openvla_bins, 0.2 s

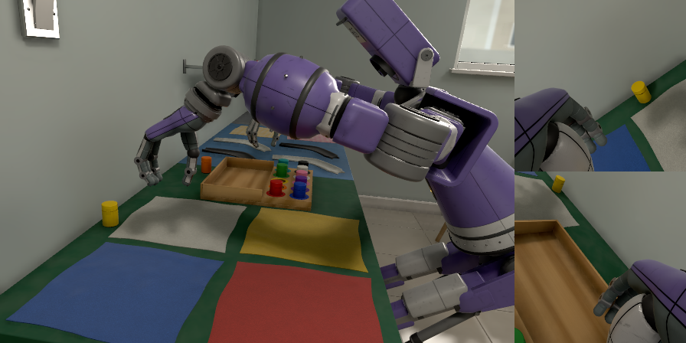R 25 -93 1229, -5 96 29, -95 4 -31, 42, tips 15 18 124, 21 76 126, 4 76 125, -13 76 122. L -156 10 692, -6 95 29, 99 10 -12, 39, tips 15 -20 124, 21 -74 125, 4 -74 125, -12 -75 122. Base. Camera 385, 6 -95 -29

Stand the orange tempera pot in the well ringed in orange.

95 126 130 128 132 129 113 128 128 128 128 128 128 128 128 128 128 128 128 128 128 128 128 128 128 105 128 128 128 128 128 128 128 128 128 128 128 128 128 128 128
